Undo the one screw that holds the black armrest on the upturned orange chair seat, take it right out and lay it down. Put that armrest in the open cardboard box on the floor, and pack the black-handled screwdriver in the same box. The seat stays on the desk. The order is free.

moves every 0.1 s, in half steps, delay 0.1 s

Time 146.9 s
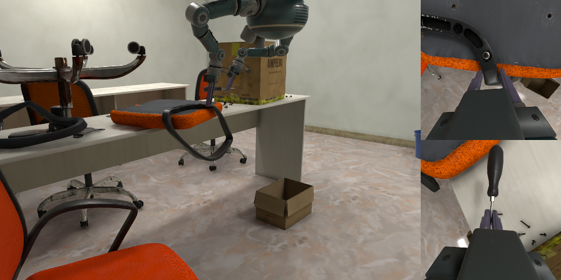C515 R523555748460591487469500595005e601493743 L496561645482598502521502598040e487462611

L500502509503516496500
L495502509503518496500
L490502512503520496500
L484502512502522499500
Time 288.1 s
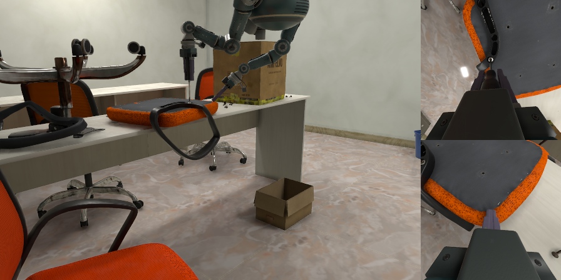C515 R501563703429571499498500600000e593495702 L474531655500600500450500587030e525490666

L498498496500630500500e500500500
L498498496500630500500e497500499
L498498496500630500500e498500501
L496498496498630501500e497500499
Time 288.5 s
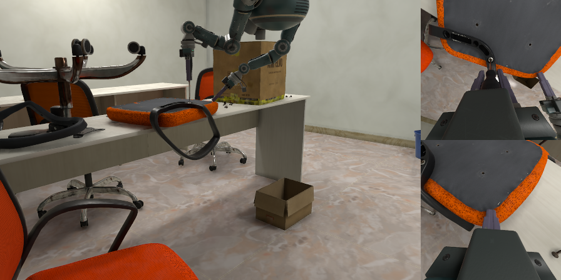C515 R501563703429571499498500600000e593495702 L474531654500600500536500593030e524490666

L496498496498630501500e497500499
L496498496500630500500e497500499
L495498498500630500500e497500499
L496498500500630500500e497500499
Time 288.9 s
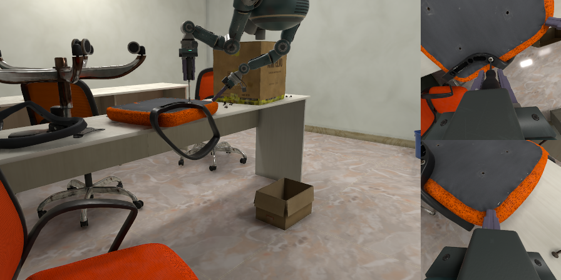C515 R501563703429571499498500600000e593495702 L473531654500600500595500531030e524490666

L496500500501626502500e500500500
L497502499501602502500e503502496
L499504503500572500500
L499504503498538501500
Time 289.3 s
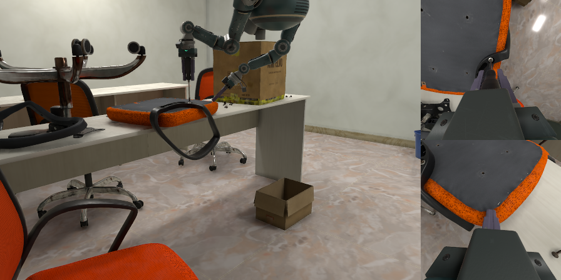C515 R501563703429571499498500600000e593494702 L473531654500600501590500456030e524490665

L497504499
L496500496
L494500492500500500500
L493502490
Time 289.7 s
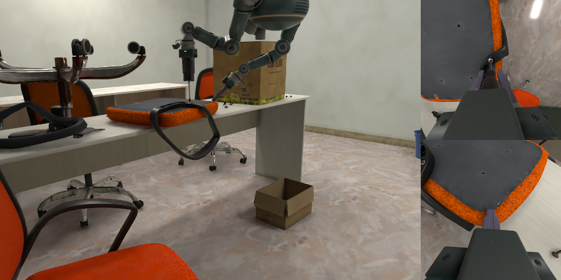C515 R501563703429571499498500600000e593494702 L473532654500600500584500446030e524490664

L494504492
hold
hold
hold
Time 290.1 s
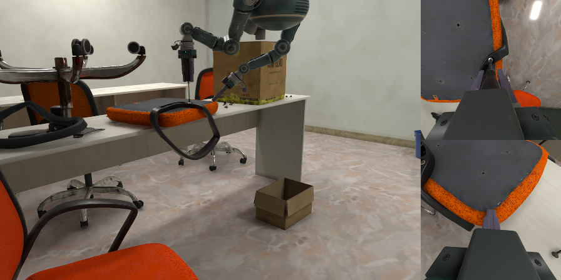C515 R501563703429571499498500600000e593494702 L472533654501600501584500446030e523491663

L497498499497486504500
L501500502496466502500e509490522
L501500502496430502500
L500500500498398501500
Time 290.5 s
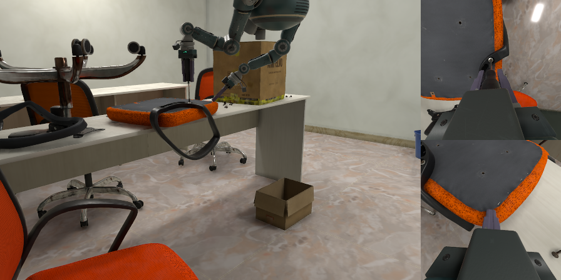C515 R501563703429571499498500600000e592494702 L473533654500600500591500459030e524489667

L502500499500380500500
L500500500502374499500e498486523
L500500500501376502500e500500504
L500500500501374502500e502506495
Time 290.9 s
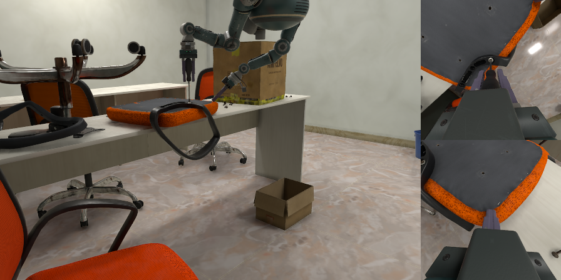C515 R501563703429571499498500600000e593494702 L473533654500600500593500538030e524486672

L500500500501374502500e503504496
L498500501500374500500e502502495
L498500501500374500500e501500497
L498500501500374500500e501502497
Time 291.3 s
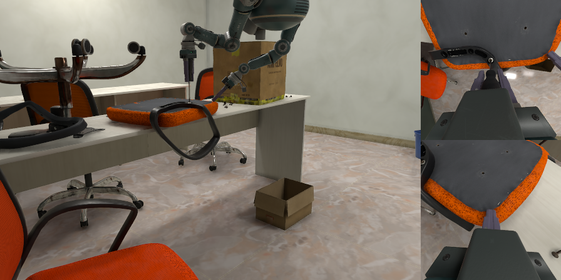C515 R501563703429571499498500600000e593494702 L474533655500600500532500595030e524487671

L497500499501374502500e500502500
L497500499501374502500e500502500
L496500500500374500500e500500500
L496500500500374500500e500498500
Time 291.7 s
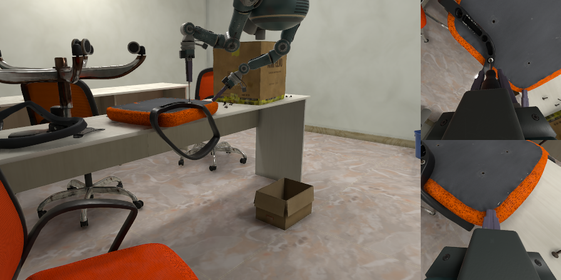C515 R501563703429571499498500600000e593495702 L473533655500600501450500586030e524487671

L496500500498374501500e501498502
L497500499498374501500e502498504
L496500497498372501500e500498504
L496500497500372500500e499496507
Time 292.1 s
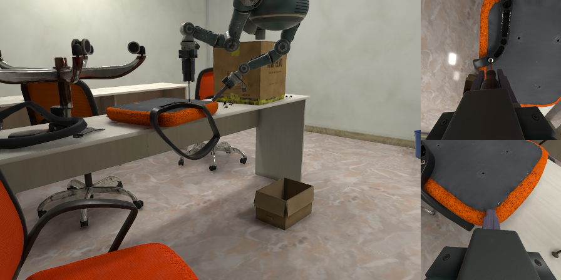C515 R501563703429571499498500600000e593494702 L473533655500600500402500518030e524486671

L496500497500374500500e498496505
L496500497500374500500e498496505
L498500496498374501500e499498503
L498498496500388500500e498496505
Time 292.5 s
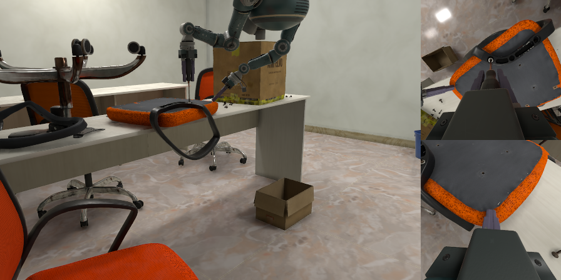C515 R501563703429571499498500600000e593495702 L473533655500600501422500438030e524485673

L498492496500446500500
L499488498499520498500
L497488499497584499500
L498494501498614501500
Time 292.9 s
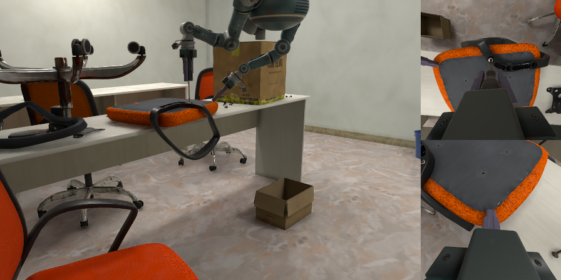C515 R501563703429571499498500600000e593495702 L473531655500600500437500422030e523486671

L500498500500626500500
L502498499500628500500e502514477
L499498498500630500500e501504493
L500498500500630500500e501498502
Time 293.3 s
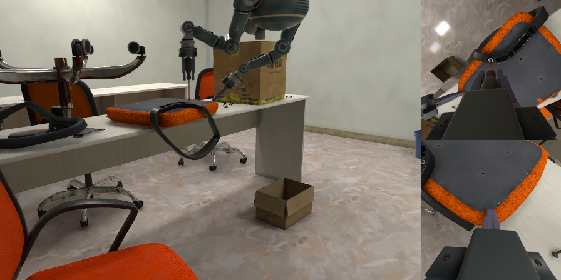C515 R501563703429571499498500600000e593495702 L473531655500600500400500497030e524490666

L499500498500630500500e500498500
L501500497500630500500e501500502
L499498498500628500500e499500503
L499498498500628500500e498500501
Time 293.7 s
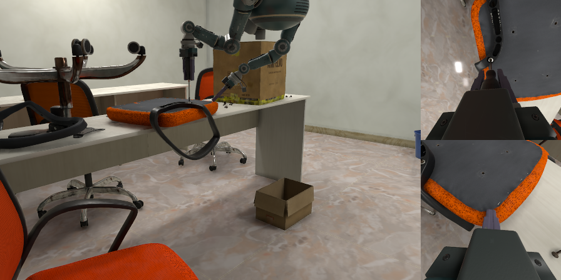C515 R501563703429571499498500600000e593495702 L473531655500600500435499576030e524489666

L498498496498630501500e500500500
L497500495498630501500e500500500
L498498496498630501500e500500500
L498498496500630500500e497500499
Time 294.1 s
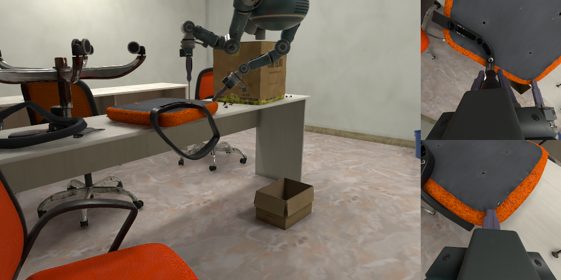C515 R501563703429571499498500600000e593494702 L473531655500600500517500598030e524489666

L496498497500630500500e497500499
L496498497500630500500e497500499
L496498497498630501500e498498501
L496498497498630501500e500500500
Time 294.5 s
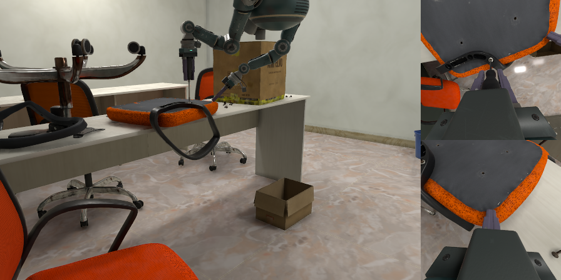C515 R501563703429571499498500600000e593494702 L473531654500600500587500549030e524489666

L495500498500630500500e498500501
L496500500500626500500e499500498
L498500501501600502500e503502496
L499502503501572502500
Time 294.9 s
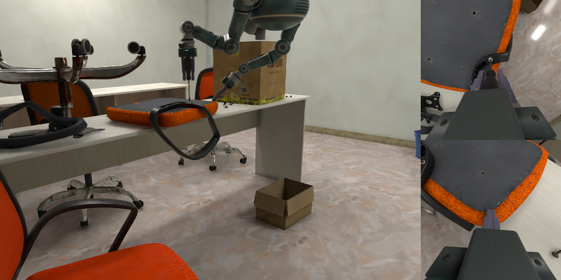C515 R501563703429571499498500600000e592494702 L473531654500600500594500465030e524489666

L498504501500538500500
L497504499e502502499
L496502496e500498504
L495500494
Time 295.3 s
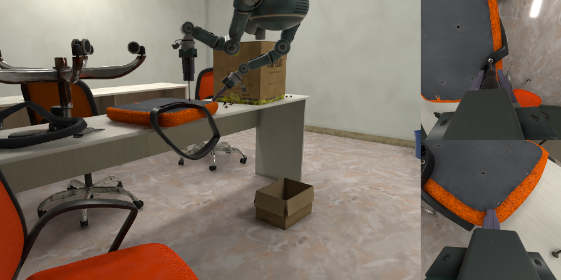C515 R501563703429571499498500600000e593494702 L473532655500600500583500444030e524490665

L493502490
L493504490
hold
hold
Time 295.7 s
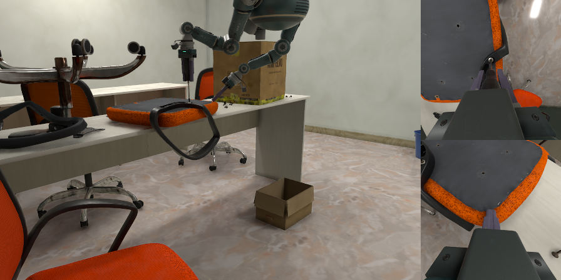C515 R501563703429571499498500600000e593494702 L472533654501600501583500444030e523490664

hold
L499498498496488502500
L501500502496468502500
L501500502496430502500
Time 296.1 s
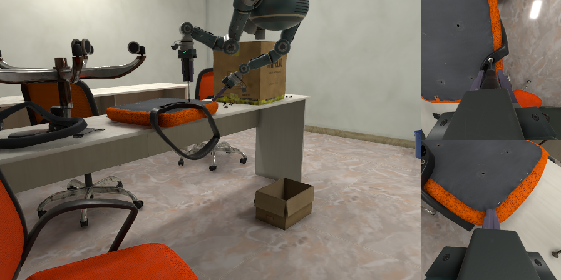C515 R501563703429571499498500600000e593494702 L473533654500600501586500448030e524490666

L500500500500398500500
L502500499501378502500
L500500500501374502500e501486524
L500500500500372500500e501496506
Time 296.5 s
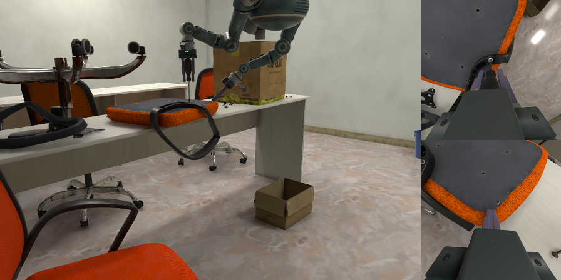C515 R501563703429571499498500600000e593494702 L473533654500600500599500515030e524486672

L498500501502374499500e500504496
L498500501501374502500e503504496
L498500501501374502500e503504496
L498500501501372502500e503502496
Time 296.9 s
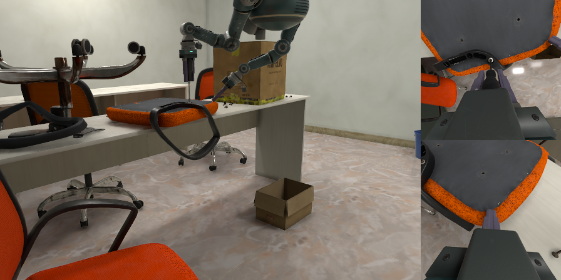C515 R501563703429571499498500600000e593495702 L474533654500600500553500585030e524486671

L498500501501372502500e501502497
L496500502500374500500e502502499
L496500500500374500500e502500499
L496500500500374500500e500498500
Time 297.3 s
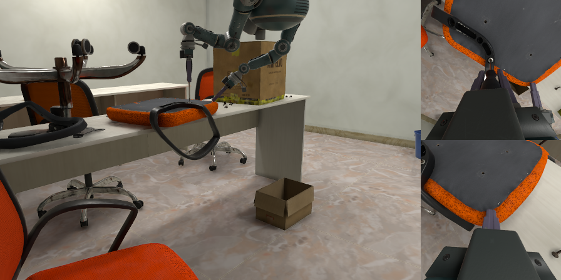C515 R501563703429571499498500600000e593494702 L473532655500600500469500595030e524486671

L497500499499374503500e502498504
L497500499498372501500e500498504
L496500497498372501500e500498504
L496500497500372500500e498498501
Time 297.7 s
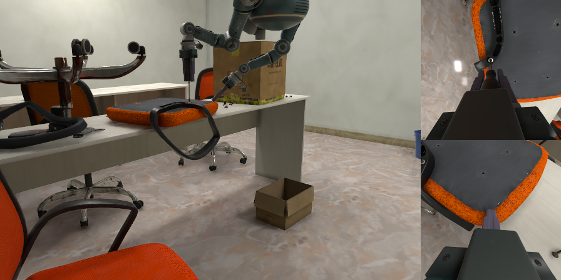C515 R501563703429571499498500600000e593494702 L473532655500600500408500539030e524486672

L496500497500372500500e499498503
L496500497498374501500e499498503
L496500497497374499500e498496505
L498500496500372500500e498496505
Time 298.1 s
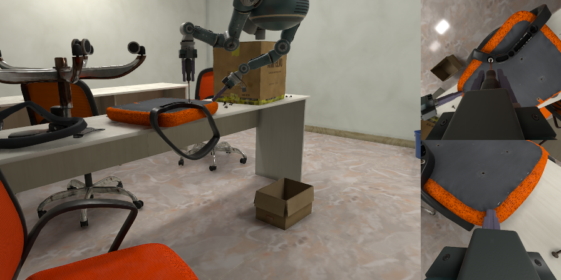C515 R501563703429571499498500600000e593494702 L473532655500600500411500455030e524485672

L498498496500384500500e497496504
L498492496500446500500
L499488498499520498500
L499488498499584498500
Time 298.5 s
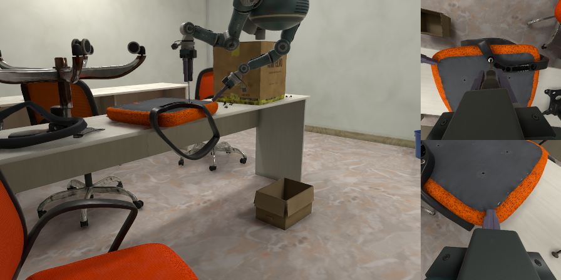C515 R501563703429571499498500600000e593494702 L473532655499600501448500414030e523486672

L498494501498614501500
L498498501500628500500e505520469
L500498500500630500500e502512481
L499498498500628500500e501504493
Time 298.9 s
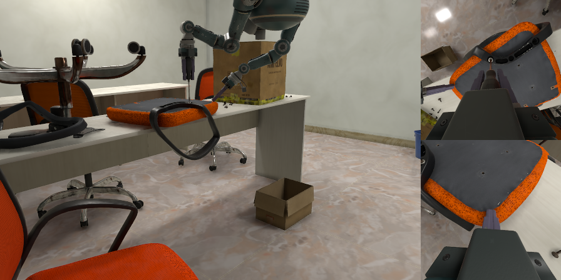C515 R501563703429571499498500600000e593494702 L473531655500600500403500474030e524489667

L501498497500628500500e502502499
L499498498500630500500e501500502
L499498498500630500500e501500502
L499498498500630500500e501500502
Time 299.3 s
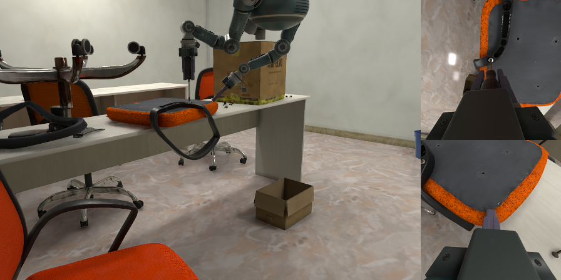C515 R501563703429571499498500600000e593494702 L473531655500600500419500558030e524489667

L499500498500630500500e501500502
L499500498500630500500e501500502
L498498496498630501500e500500500
L498498496498630501500e500500500
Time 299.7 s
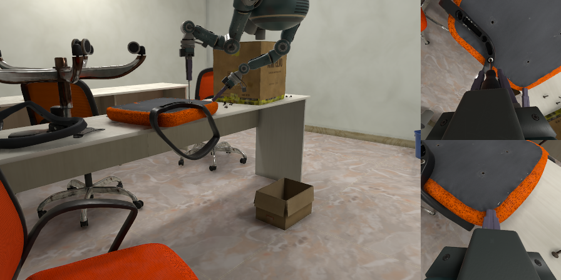C515 R501563703429571499498500600000e593495702 L473531655500600501494499600030e524489667

L498498496498630501500e500500500
L496498497500628500500e497500499
L496498497500628500500e497500499
L496500497500630500500e497500499
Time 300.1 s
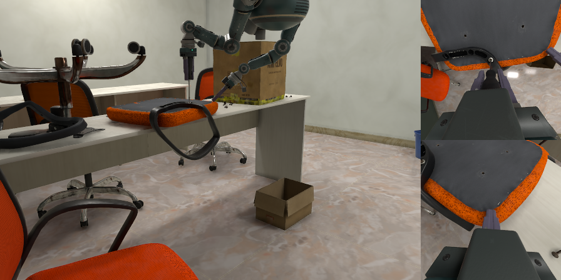C515 R501563703429571499498500600000e593495702 L473531654500600500573500568030e524489666

L496500497500630500500e500500500
L496498497498630501500e500500500
L495498498498624501500e500500500
L498500501500602500500e503502496
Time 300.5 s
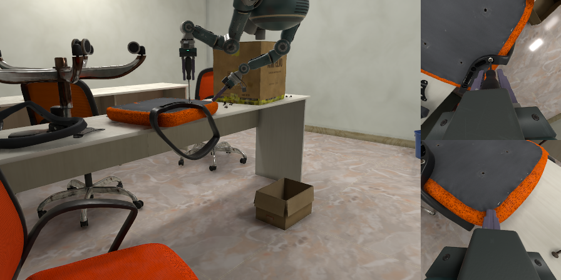C515 R501563703429571499498500600000e593494702 L473531654500600500599500487030e524489666

L499504503500574500500
L501504502500540500500e504504496
L497504499
L496502496
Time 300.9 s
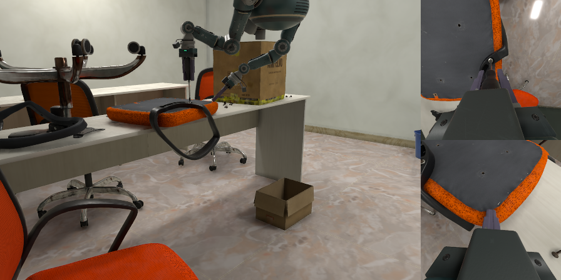C515 R501563703429571499498500600000e593494702 L473532655500600500584500445030e524490666

L494500492
L493502490
L493504490
hold
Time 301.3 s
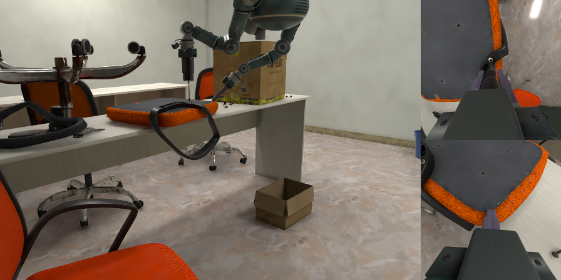C515 R501563703429571499498500600000e593494702 L472532654500600500584500445030e523490665

L496498496499500503500
hold
hold
L499498498496486502500
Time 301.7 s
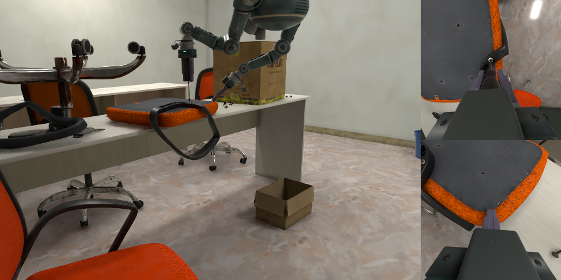C515 R501563703429571499498500600000e593494702 L472532654500600501584500445030e523490665

L501500502496466502500
L501500502498430501500
L500500500500398500500
L500500500500380500500
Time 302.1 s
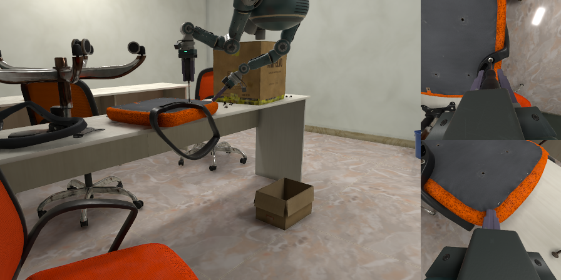C515 R501563703429571499498500600000e593494702 L473532654500600500597500475030e524488669

L500500500501376502500e500486522
L500500500501374502500e503498505
L500500500501372502500e502504495
L498500501501374502500e502504495
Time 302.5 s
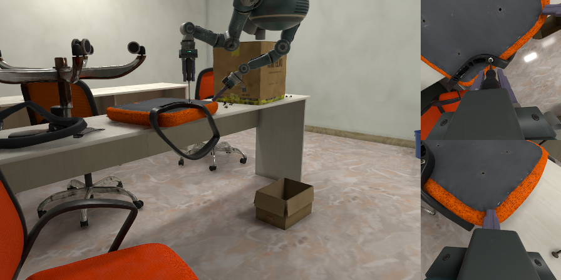C515 R501563703429571499498500600000e593495702 L473532654500600500583500556030e524486672

L498500501501372502500e502502495
L497500499501374502500e501502497
L496500500501372502500e501502497
L496500500500372500500e499502498
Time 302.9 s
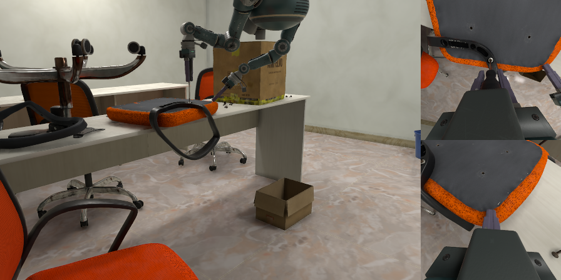C515 R501563703429571499498500600000e593494702 L474532655500600500511500599030e524486671

L496500500498372501500e502500499
L497500499498372501500e504500503
L497500499499374503500e503498505
L496500497498372501500e500498504
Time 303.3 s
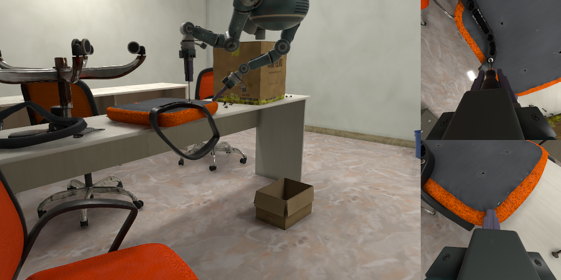C515 R501563703429571499498500600000e593495702 L473532655500600501432500573030e524486672

L496500497498372501500e499498503
L496500497500374500500e499498503
L496500497498374501500e499498503
L496500497497372499500e499498503
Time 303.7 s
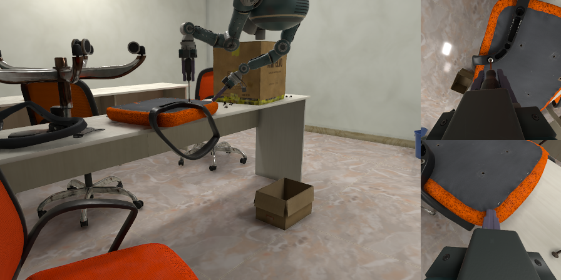C515 R501563703429571499498500600000e593495702 L473532655500600501400500495030e524486672

L498500496500372500500e498496505
L497500495500374500500e498494505
L498498496499386498500e497496504
L499492498499448498500
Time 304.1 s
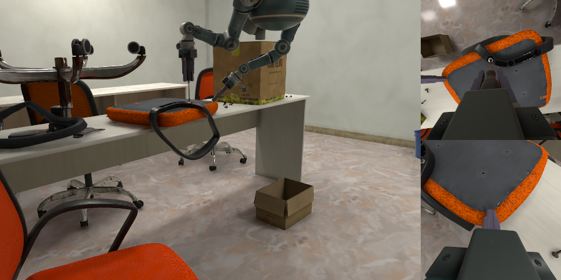C515 R501563703429571499498500600000e593494702 L472532655499600501438500421030e523485673

L499488498499520498500
L499488498498582501500
L498494501498614501500
L500498500500626500500e505520469
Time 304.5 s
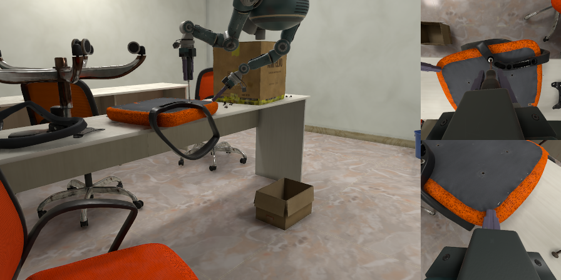C515 R501563703429571499498500600000e593494702 L473531655499600500424499435030e524488669

L500498500502628499500e500512482
L499498498502630499500e499504494
L499498498500632500500e502500499
L499500498498630501500e503500501
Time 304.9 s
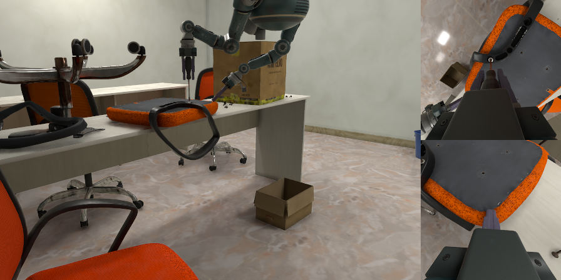C515 R501563703429571499498500600000e592494702 L473531655500600500401500517030e524489667

L499500498498628501500e504500503
L501498497500628500500e501500502
L501498497500630500500e500500500
L498498496500630500500e500500500
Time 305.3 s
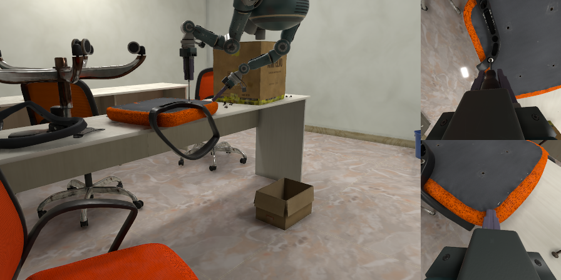C515 R501563703429571499498500600000e593494702 L473531655500600500450500587030e524489667

L498498496498632501500e500500500
L496498497498630501500e498500501
L498500496500630500500e498500501
L496498497500628500500e498500501
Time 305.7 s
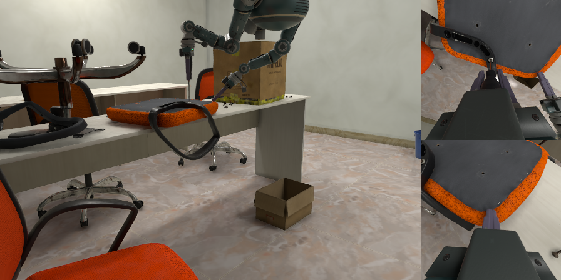C515 R501563703429571499498500600000e593495702 L473531655500600500537500593030e524489667

L496498497500630500500e497498499
L496498497498630501500e499500498
L496498497498630501500e500500500
L496500497500630500500e500500500
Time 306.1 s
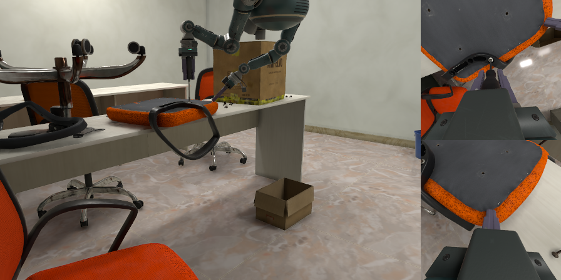C515 R501563703429571499498500600000e593494702 L473531654500600500595500531030e524489667

L496500500500624500500e498500501
L498500501500600500500e501502497
L499502503501572502500
L500504500501538502500
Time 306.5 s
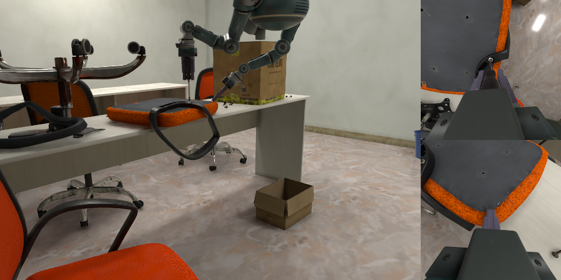C515 R501563703429571499498500600000e593494702 L473531654500600500590500456030e524489666

L497504499500514500500
L496502496
L495500494
L493502490
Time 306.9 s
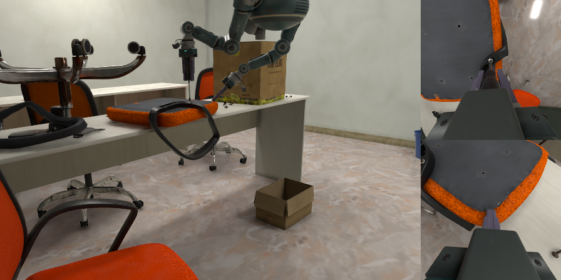C515 R501563703429571499498500600000e593494702 L473532655500600501584500446030e524490665

L493502490498500501500
hold
L497502495
hold
